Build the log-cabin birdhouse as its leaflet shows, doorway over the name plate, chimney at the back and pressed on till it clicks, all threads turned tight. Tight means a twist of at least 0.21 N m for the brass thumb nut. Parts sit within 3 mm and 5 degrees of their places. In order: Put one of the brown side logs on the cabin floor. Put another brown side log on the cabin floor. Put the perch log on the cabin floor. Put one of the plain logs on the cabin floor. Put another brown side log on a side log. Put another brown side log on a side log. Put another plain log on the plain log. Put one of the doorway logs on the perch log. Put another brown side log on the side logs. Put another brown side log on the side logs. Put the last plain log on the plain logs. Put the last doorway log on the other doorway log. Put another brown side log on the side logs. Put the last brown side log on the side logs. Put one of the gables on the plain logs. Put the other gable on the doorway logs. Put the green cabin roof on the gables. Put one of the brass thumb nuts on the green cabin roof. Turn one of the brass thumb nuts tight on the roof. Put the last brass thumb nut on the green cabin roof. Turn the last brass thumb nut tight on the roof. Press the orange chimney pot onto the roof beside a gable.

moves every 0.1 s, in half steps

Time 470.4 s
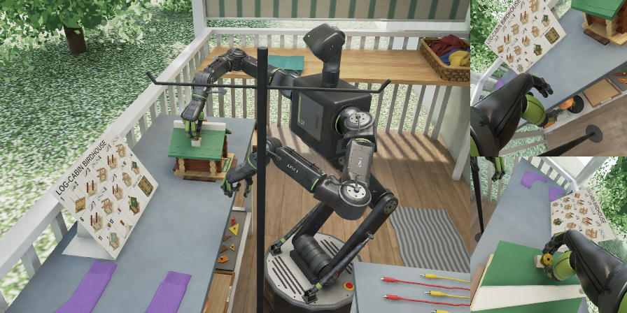C531 R455678596499600500450500414025t506526623i525564624m507571625r490541557l478542551e498631687 L496696517499600497598501482037t515479624i524427625m507427625r490460566l479461560e577666465

Rt508489501i500516501m500507500r500499506l501498505
Rt507493501i499510501m500503500r500500505l500499503
Rt505499501i499502501r500500503l501499505
Rr500500502l500499504
Rr500500502
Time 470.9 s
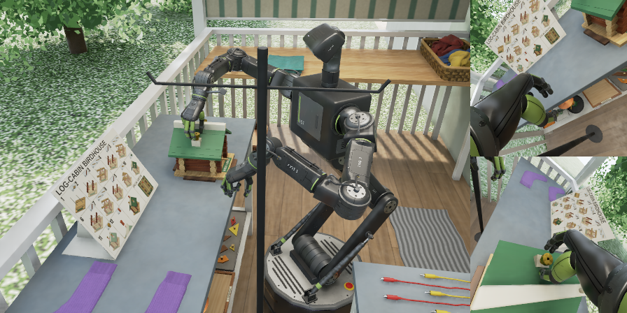C531 R455678596499600500449500414043t514518624i524575626m507576625r490540563l479539558e498631687 L496696517499600497598501482037t515479624i524427625m507427625r490460566l479461560e577665465

R504500499
R507498499r500500502l500500501
R506484500
R503466500r500500502e503484497
R503444500500502500500e503476495
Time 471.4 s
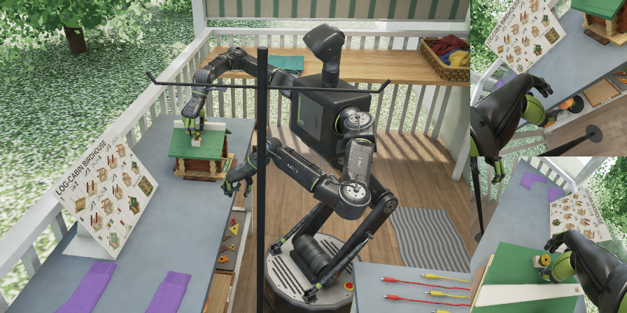C531 R456674597499600501449500414042t515518624i524575626m507576625r490540566l478539559e499630687 L496696517499600497598501482037t515479624i524427625m507427625r490460566l479461560e577666465

R502428509500506500500e507476499
R495428538500512500500
R493444569500518500500
R491476591500522500500
R490508603502524499500
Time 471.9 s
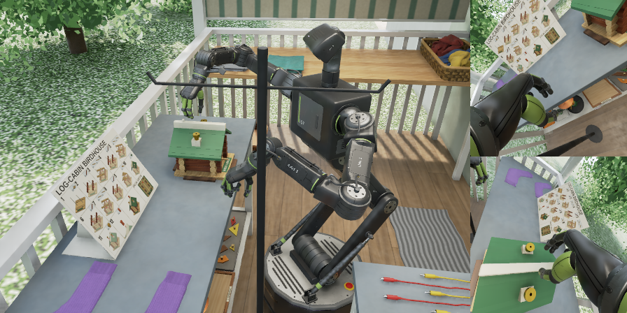C531 R453661613499600500436499423042t515518624i524575626m507576625r490541566l478539559e505630695 L496696517499600497598501482037t515479624i524427625m507427625r490460566l479461560e577665465

R490526603502528499500
R488532601500530500500
R490534600500530500500
R491534599502532499500
R490536600502532499500
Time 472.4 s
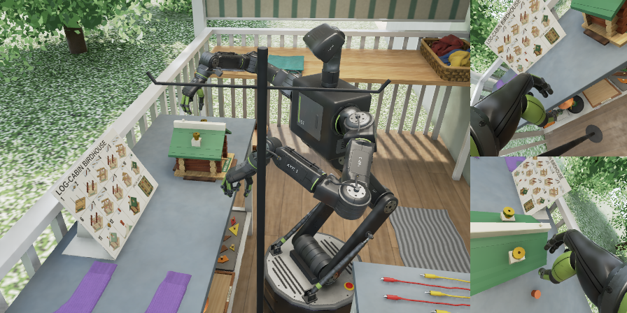C531 R450671641500600500417500445042t515518624i524575626m507576625r490541566l478539559e519643707 L496696517499600497598501482037t515479624i524427625m507427625r490460566l479461560e577666465

R489538598500532500500
R491548591500532500500
R491560583503530500500e543538516
R494576568503526500500e540536513
R496586551500524500500e531528508
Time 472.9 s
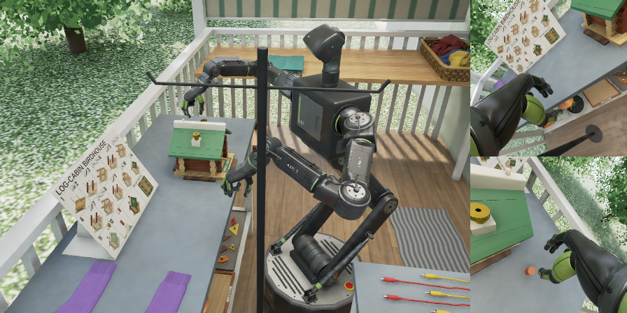C531 R446688664500600500405500470042t515518624i524575626m507576625r490541566l478539559e531654713 L496695517499600497598501482037t515479624i524427625m507427625r490460566l479461560e577666465

R499588530500522500500
R503586516501516502500
R504568505501510502500
R503546500
R502522499
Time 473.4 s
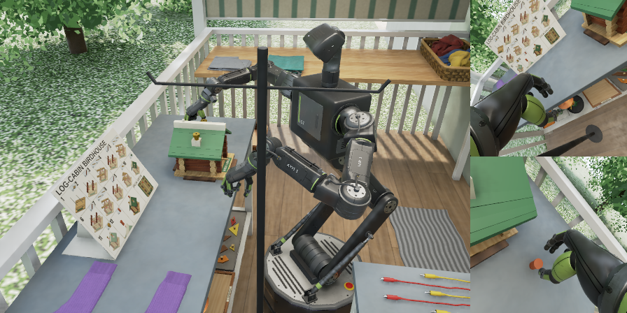C531 R446707667500600500402500480042t515518624i524575626m507576625r490541566l478539559e535655714 L496696517499600497598501482037t515479624i524427625m507427625r490460566l479461560e577666465

R503506500
hold
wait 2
R503496497
R502494496
R502494496
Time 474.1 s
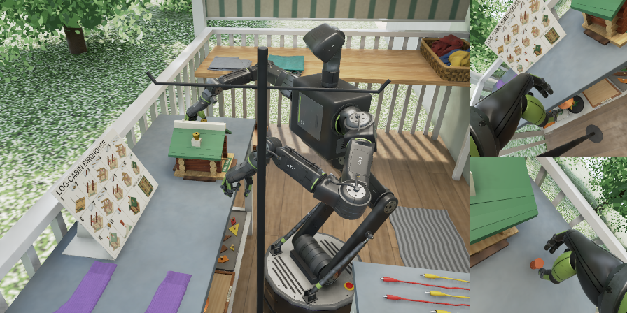C531 R446707667500600500402500480042t515518624i524575626m507576625r490541566l478539559e535655714 L496696517499600497598501482037t515479624i524427625m507427625r490460566l479461560e577666465

hold
R503496497
hold
hold
R504506502
R508518506500502500500
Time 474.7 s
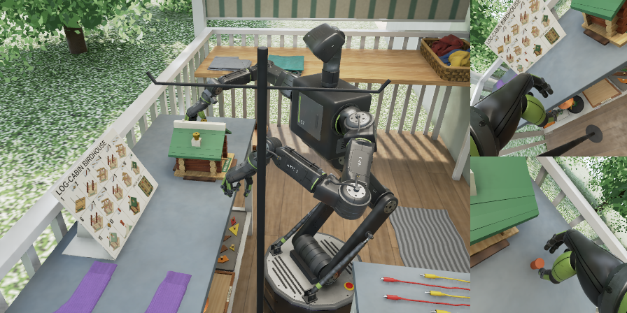C531 R446709667500600500402500480042t515518624i524575626m507576625r490541566l478539559e535655714 L496696517499600497598501482037t515479624i524427625m507427625r490460566l479461560e577666465

R509528505
R506534500
R503534500
R503530500e492486499
R503524500
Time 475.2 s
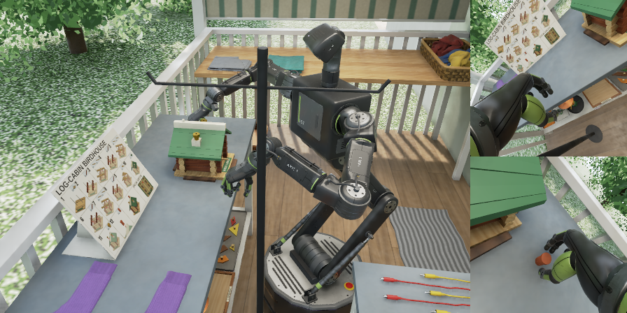C531 R447718668500600500402500481042t515518624i524575626m507576625r490541566l478539559e534654714 L496696517499600497598501482037t515479624i524427625m507427625r490460566l479461560e577666465

R503518497
R502508499
hold
hold
Rt500501500i500498500m500499500
Rt500512500i500487500m500488500
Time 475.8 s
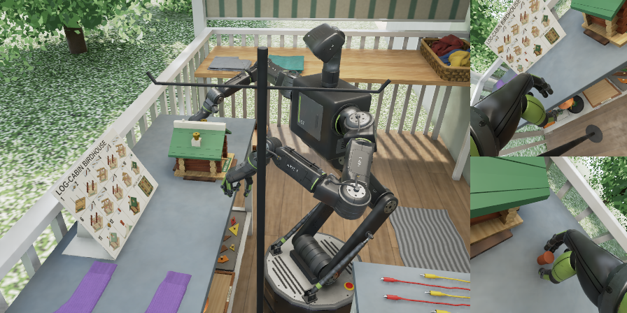C531 R447720668500600500402500481036t515521625i524572626m507573625r490541566l478539559e533653714 L496696517499600497598501482037t515479624i524427625m507427625r490460566l479461560e577666465

hold
Rt500512500i499487500m500488500
Rm500495500
Rt500499500i500498500m500495500
Rt501504498i499496498m500499499
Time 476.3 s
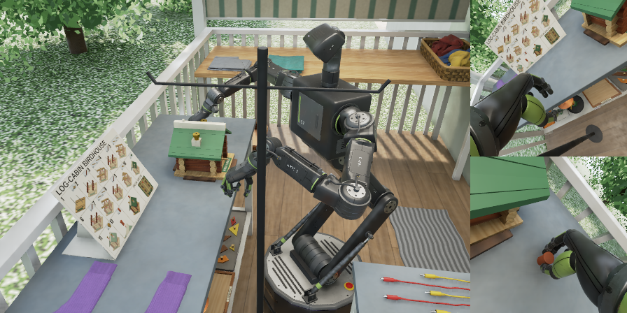C531 R447720668500600500402500481018t514528625i524562626m507561626r490541566l478539559e533653714 L496696517499600497598501482037t515479624i524427625m507427625r490460566l479461560e577666465

Rt502510497i499493497m500497498r500500498l501500498
Rt502514496i499493498m499497498r500500497
Rt501510497i499494498m500498499l501501497
Ri499493498m500498499r500500497
R503488497t501509498m500497499r500500497l500500498
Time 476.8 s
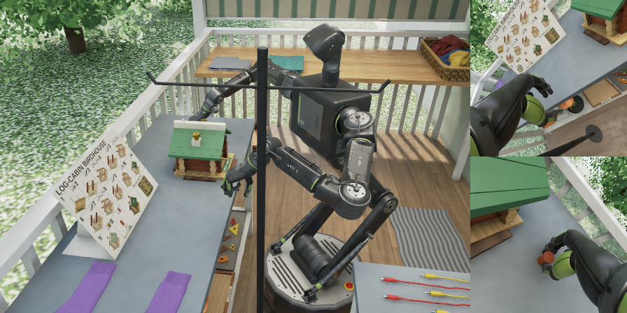C531 R447720668500600500402500481016t514530624i524561626m506561624r491541562l479540556e534653714 L496696517499600497598501482037t515479624i524427625m507427625r490460566l479461560e577666465

R502474499l500500498
R502454496r499500497l500500498
R501434492
R498420476500498500500m500498499r500501497l500501498
R494414453500494500500
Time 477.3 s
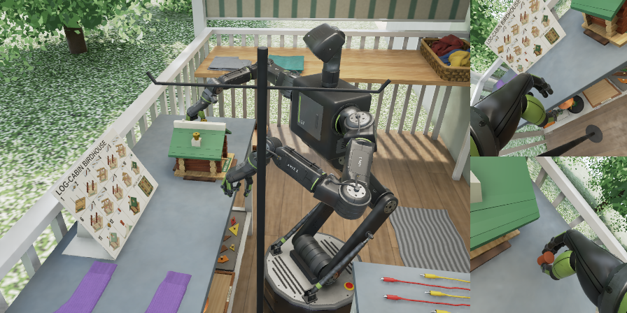C531 R446704664500600500402499480016t514530624i525561626m506561625r490541558l479541553e534653714 L496696517499600497598501482037t515479624i524427625m507427625r490460566l479461560e577666465

R492414434500492500500t502511497i498492498m500497499r500501498l500501498
R492416426500492500500t502509498i498493498r500501498
R491420424500492500500
R493420423500492500500m500498500r499501499l500501499
R493420423500492500500r499501499
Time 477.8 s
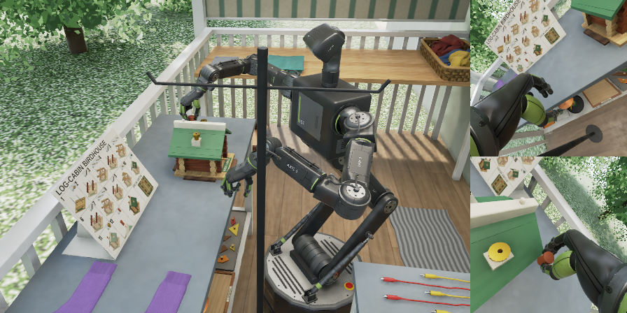C531 R444682644499600500404499473016t514530624i524561626m506561625r490542556l478542551e521646709 L496696517499600497598501482037t515479624i524427625m507427625r490460566l479461560e577666465

R493420423500492500500
R493420423500492500500e446446457
R491422424502492499500e447446453
R491424427500492500500e453448451
R494436427500494500500
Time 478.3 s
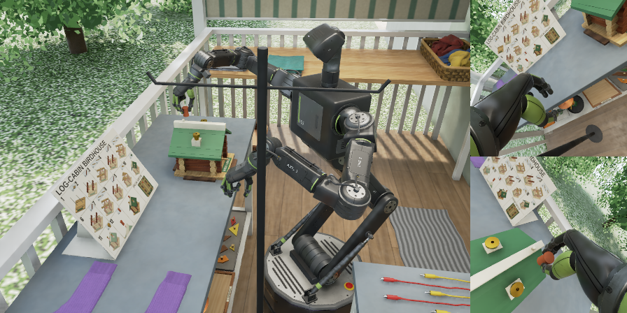C531 R441662623500600500406500465016t514530624i524561626m506561625r490543556l478542551e506633697 L496696517499600497598501482037t515479624i524427625m507427625r490460566l479461560e577666465

R494458437500496500500
R497490453
R499506474
hold
hold
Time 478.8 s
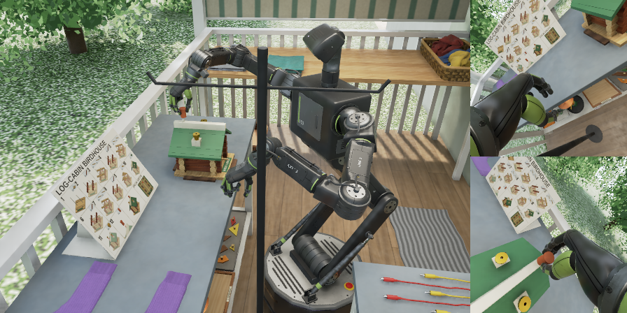C531 R441659615500600500407500464016t514530624i524561626m506561625r490543556l478542551e501628689 L496696517499600497598501482037t515479624i524427625m507427625r490460566l479461560e577666465

R503498500
hold
R500500500501500502500
R497500505501500504500
R498500507
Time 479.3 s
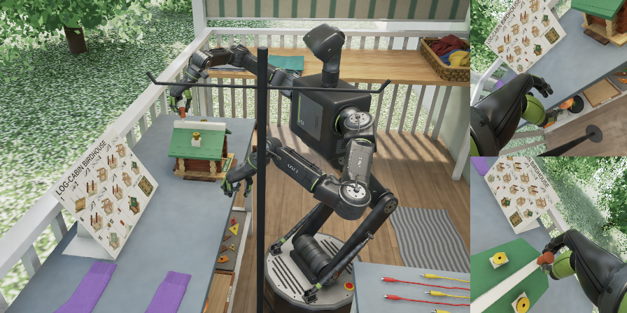C531 R440660615498600500407499464016t514530624i524561626m506561625r490543556l478542551e501628690 L496696517499600497598501482037t515479624i524427625m507427625r490460566l479461560e577666465

R501500504
R501506502
R502516499
R502522499
R503518500
